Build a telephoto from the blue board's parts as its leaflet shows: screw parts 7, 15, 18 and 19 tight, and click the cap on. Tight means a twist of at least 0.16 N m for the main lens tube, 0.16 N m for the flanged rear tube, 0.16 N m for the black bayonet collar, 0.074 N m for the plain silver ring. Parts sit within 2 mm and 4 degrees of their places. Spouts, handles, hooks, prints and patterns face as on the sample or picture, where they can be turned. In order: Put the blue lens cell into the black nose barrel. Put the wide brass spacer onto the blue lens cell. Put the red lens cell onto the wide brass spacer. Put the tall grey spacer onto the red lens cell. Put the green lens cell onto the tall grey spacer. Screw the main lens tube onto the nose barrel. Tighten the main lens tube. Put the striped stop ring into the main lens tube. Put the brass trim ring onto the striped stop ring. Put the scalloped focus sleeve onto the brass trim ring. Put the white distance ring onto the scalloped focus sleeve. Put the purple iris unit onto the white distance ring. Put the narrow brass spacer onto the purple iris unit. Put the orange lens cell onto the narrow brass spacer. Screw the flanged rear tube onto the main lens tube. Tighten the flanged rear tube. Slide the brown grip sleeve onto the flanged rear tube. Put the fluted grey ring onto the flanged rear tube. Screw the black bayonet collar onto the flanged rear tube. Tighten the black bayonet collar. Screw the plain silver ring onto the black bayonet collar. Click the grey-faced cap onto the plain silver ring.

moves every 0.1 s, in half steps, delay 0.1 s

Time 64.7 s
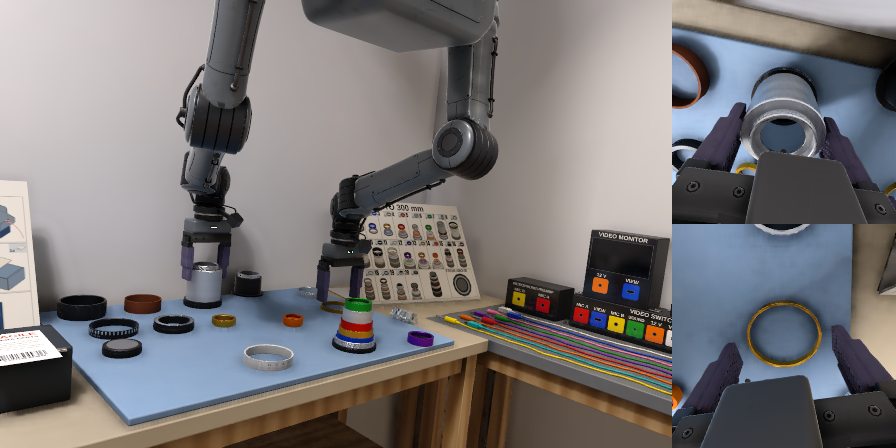C505 R505577562500600500575500566094e555486498 L429567546500600500575500566076e448486463

R516480498
R528470496
R532464496
R528478496
R516496498
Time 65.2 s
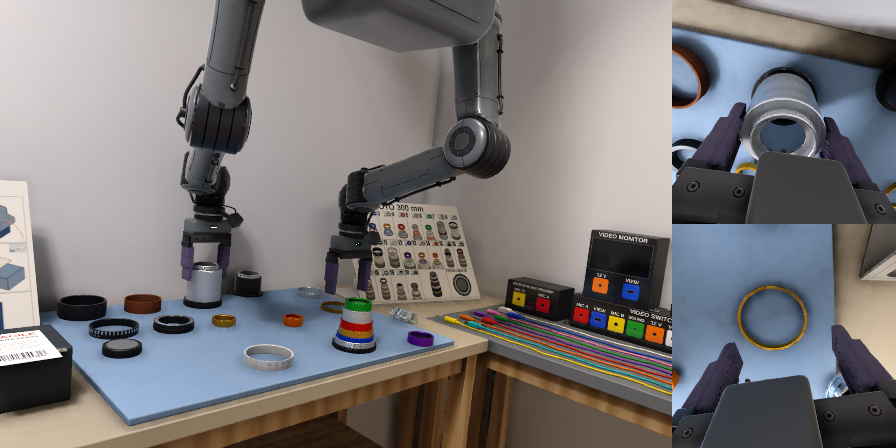C505 R511570561500600500575500566094e561484494 L429567546500600500575500567076e448485463

R506502498
hold
hold
hold
R497484500
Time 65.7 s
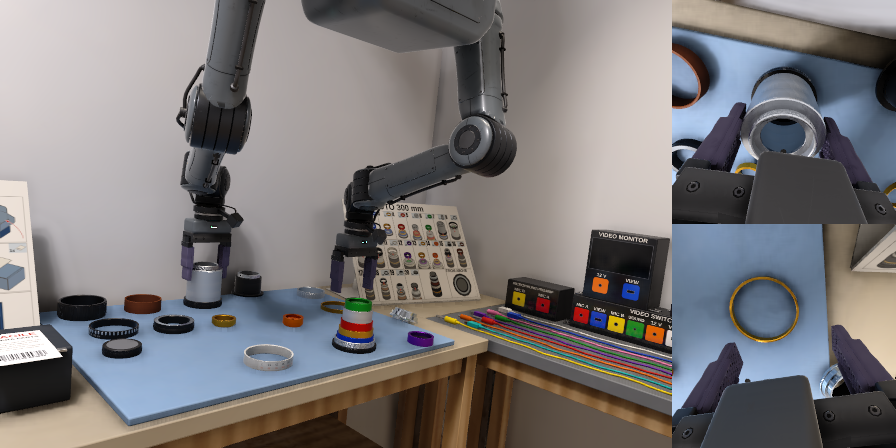C505 R513570560500600500575500566094e561484494 L429567546500600500575500566076e448486463

R493468501
R484468502
R474484505
R471522508
R472558506
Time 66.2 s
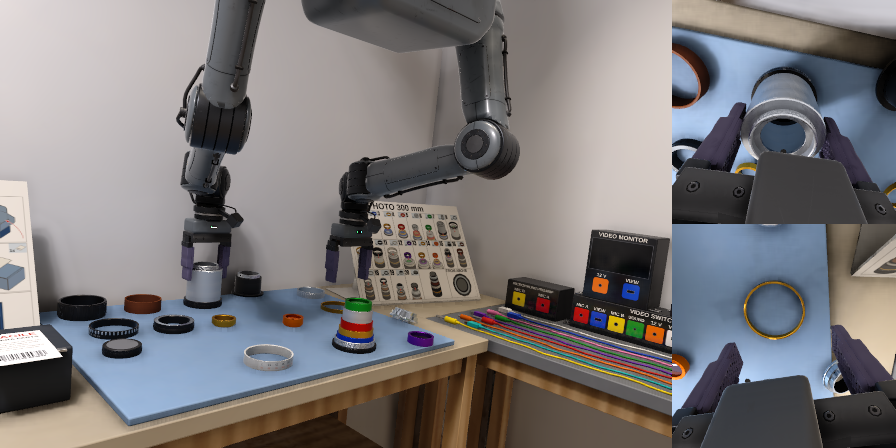C505 R508566562500600500575500566094e562485498 L429567546500600500575500567076e448486463

R482562499
R492544499
R500522500
hold
hold
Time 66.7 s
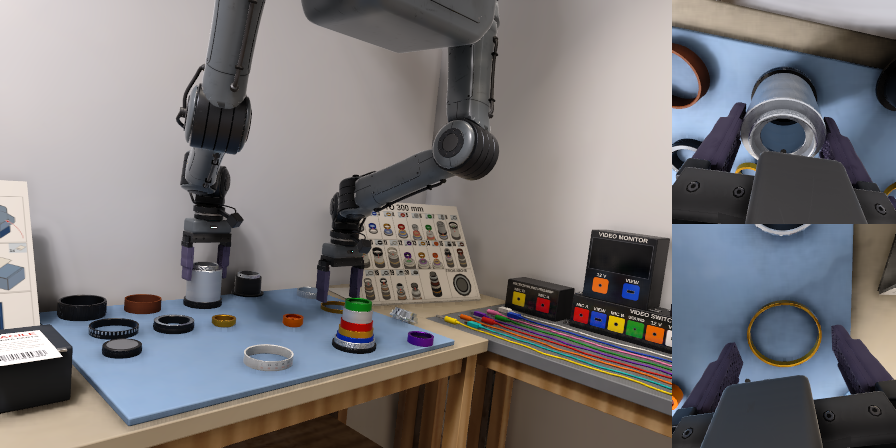C505 R505576562500600500575500566094e555486498 L429567546500600500575500566076e448485463

hold
R507492499
R516480498
R528468496
R532464496
R528478496
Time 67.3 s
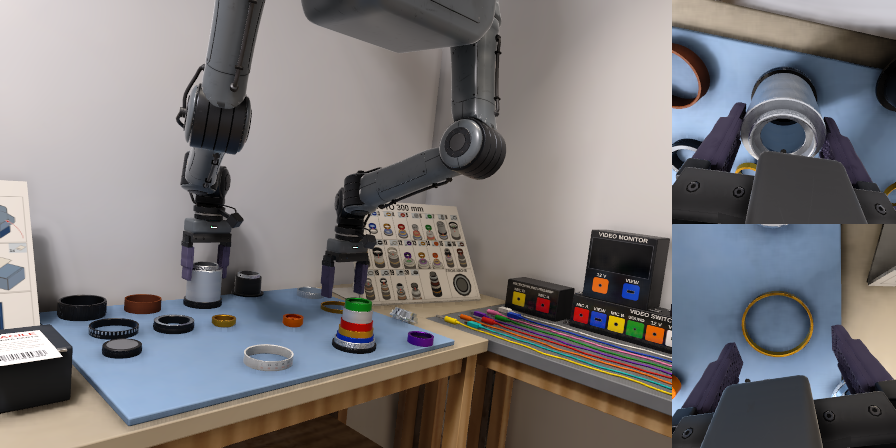C505 R510571561500600500575500566094e561484495 L429567546500600500575500566076e448485463

R516496498
R506502498
hold
hold
hold
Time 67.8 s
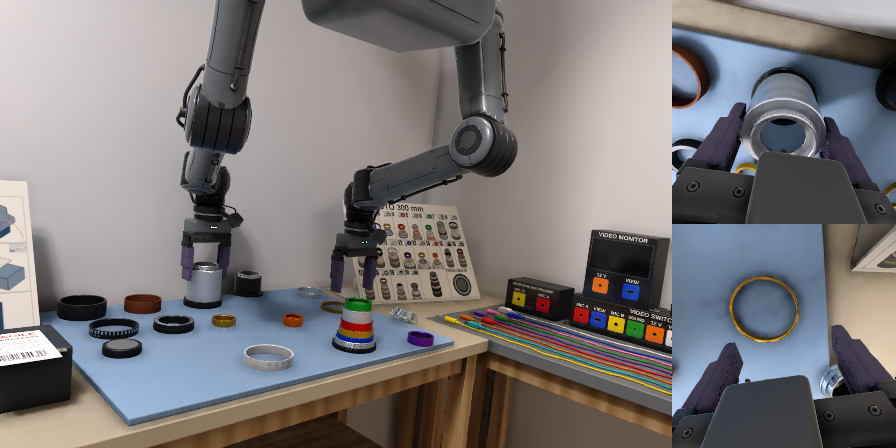C505 R513570560500600500575500566094e562484494 L429567546500600500575500566076e448486463

R498484501
R494468502
R484468502
R472484504
R469524506
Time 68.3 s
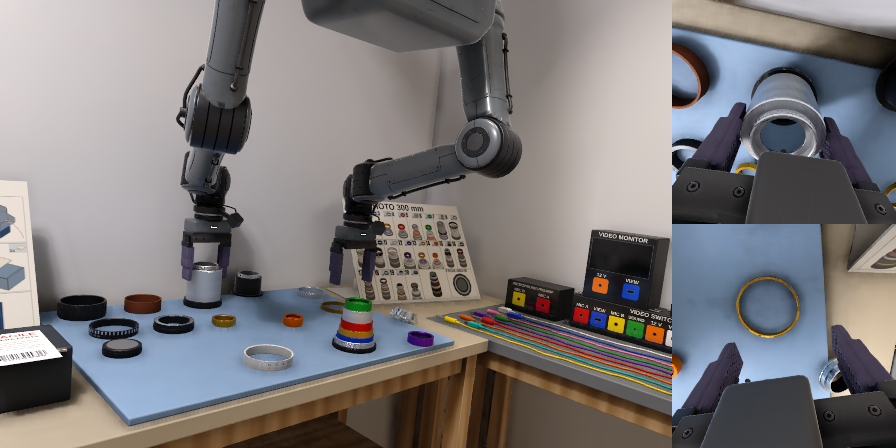C505 R510564561500600500575500566094e565485498 L429567546500600500575500567076e448486463

R474558505e443506498
R483560501e447502493
R493544501
R500524500
hold
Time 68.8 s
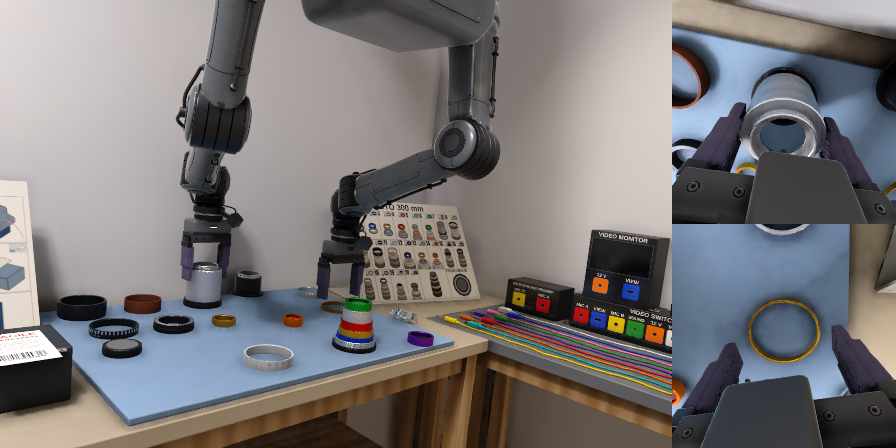C505 R505576562500600500575500566094e554486498 L429567546500600500575500566076e448485463

hold
hold
R507490499
R516478498
R528468496
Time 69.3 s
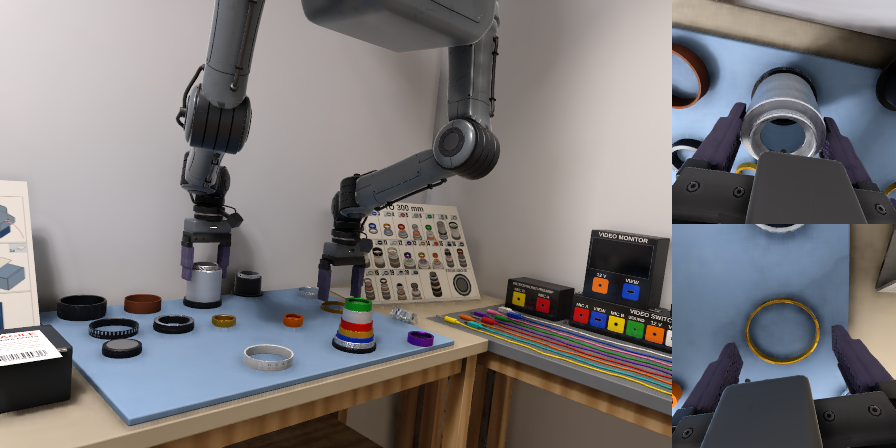C505 R507574561500600500575500566094e556485497 L429567546500600500575500567076e448485463

R533464497
R528478496
R515496496
R506502498
hold
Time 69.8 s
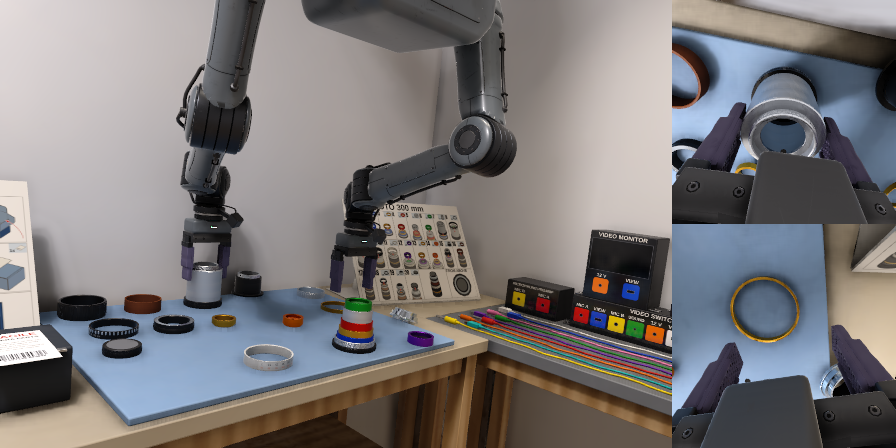C505 R513570560500600500575500566094e561484493 L429567546500600500575500566076e448485463

hold
hold
R497484500
R493468501
R482468503
R474484505
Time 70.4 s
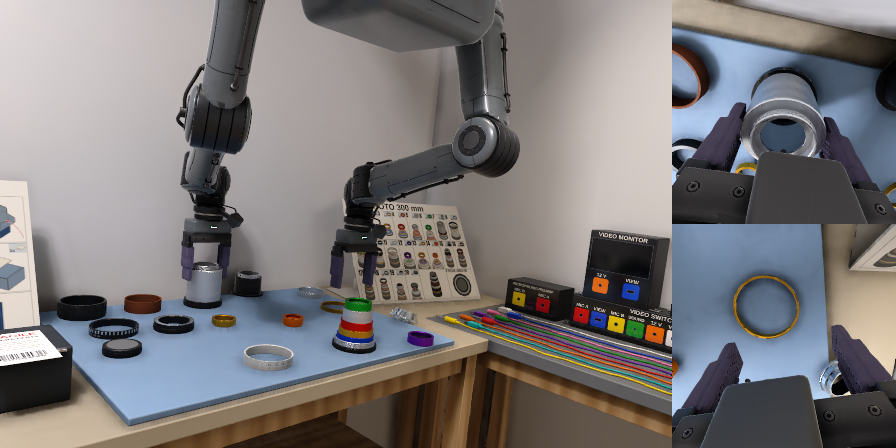C505 R512565560500600500575500566094e565484496 L429567546500600500575500566076e448485463

R469524506
R472558506
R480560500
R493544501
R500524500
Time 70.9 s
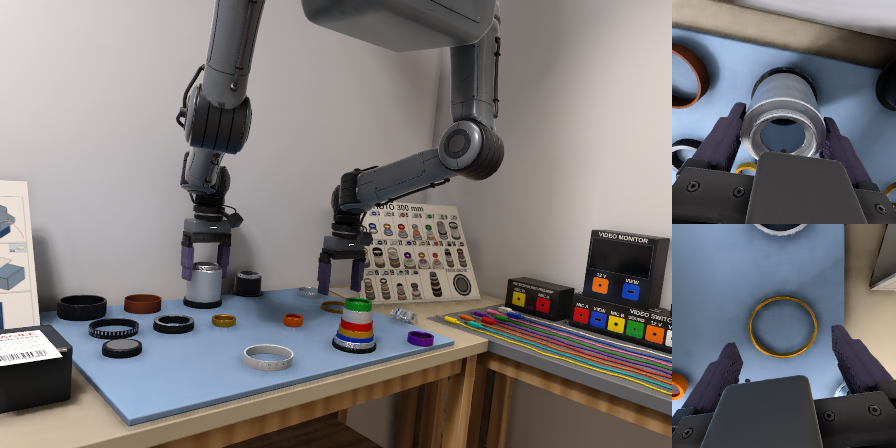C505 R505575562500600499575500566094e555486498 L429567546500600500575500567076e448485463

hold
hold
hold
R508490497
R516478498
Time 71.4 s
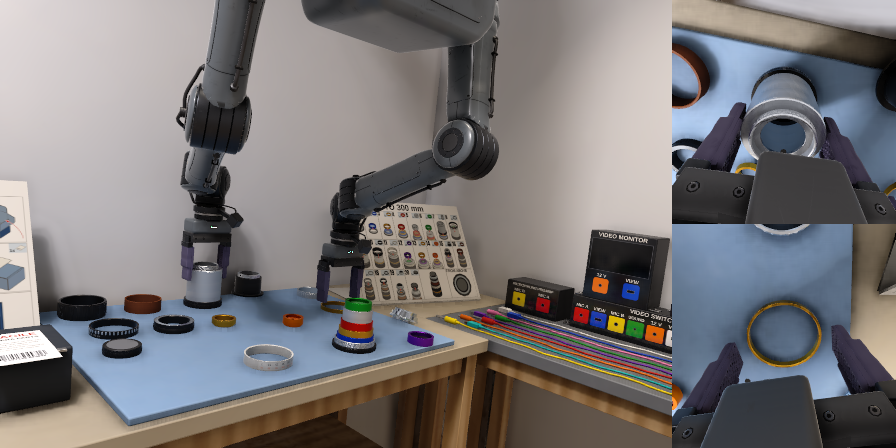C505 R506576561500600500575500566094e556485497 L429567546500600500575500566076e448485463

R528468496
R533464497
R528480496
R516496498
hold
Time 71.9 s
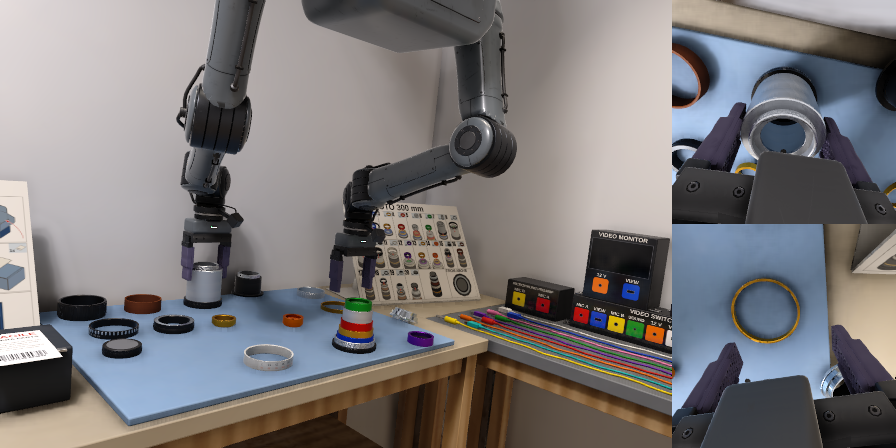C505 R513570561500600500575500566094e562484494 L429567546500600500575500566076e448485463

R502502499
hold
hold
R497482500
R494466499
